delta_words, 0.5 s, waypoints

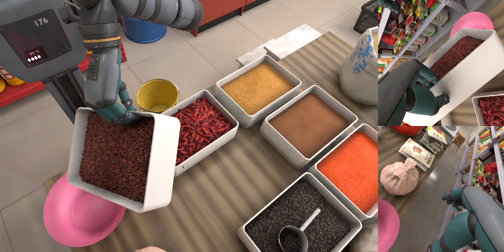R -322 382 58, 0 100 0, 59 0 -81, 96, tips 15 -12 123, 21 106 124, 4 106 125, -13 107 122, -28 104 102. L -116 409 283, 46 89 -3, 46 -21 86, 0, tips 17 -41 124, 22 -55 125, 5 -53 125, -12 -51 122, -26 -54 109. Camera 695, 2 85 52, 100 -2 0

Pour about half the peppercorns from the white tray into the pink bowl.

R right 0 tipaway 0 L left 7 near 7 ccw 2 tipright 4t496461477i497525487m500510495r501510495l502505499
